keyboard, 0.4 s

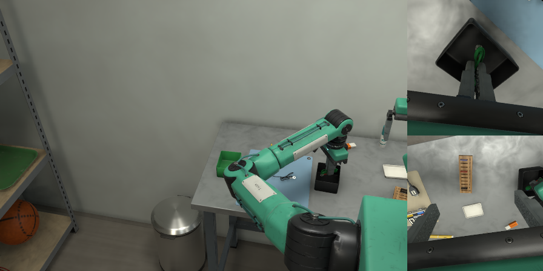R 549 782 961, 0 100 0, -97 0 26, 110. L 387 1029 1102, 0 100 1, -25 -1 97, 4. Camera 1093, -3 61 79, 100 6 0

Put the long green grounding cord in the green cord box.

L> a44 r58 w11 q3 x4
